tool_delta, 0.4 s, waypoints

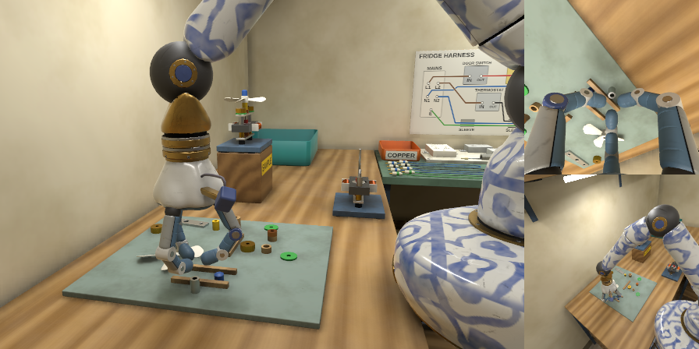R -96 240 474, 0 100 1, -99 0 -13, 18, tips 0 -17 132, 15 9 132, -15 8 133. Base. Camera 290, 0 24 97, 100 1 0

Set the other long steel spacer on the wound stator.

R500501529499500500499t500501500i500500500m501499500 B500500500
